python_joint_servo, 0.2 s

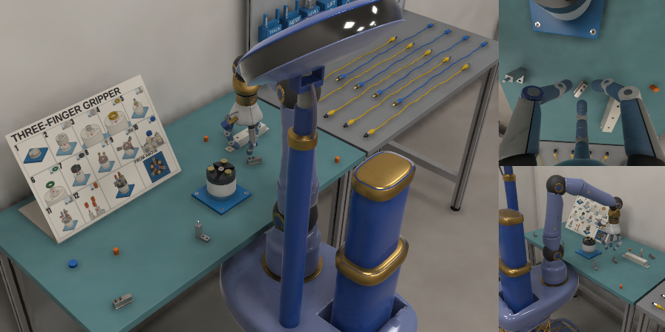R joints 13 -2 -12 116 0 66 -1, 362 -142 84, 0 1 -100, 91 -41 -1, 34, tips 0 -25 147, 22 13 146, -21 12 146. Torso joints 389. Base. Camera -679 967 1170, 54 -58 -61, -73 -68 1
arm.servo_j([0.223, -0.030, -0.215, 2.031, -0.002, 1.146, -0.016])
arm.gripper.move(0.034)
arm.move_thumb(0.000, -0.025, 0.147)
arm.move_index(0.022, 0.013, 0.146)
arm.move_middle(-0.021, 0.012, 0.146)
torso.move(0.389)
base.move(0.000, 0.000, 0.000)

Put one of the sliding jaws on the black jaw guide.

arm.servo_j([0.263, 0.043, -0.255, 2.029, 0.005, 1.070, -0.047])
arm.move_index(0.022, 0.012, 0.146)
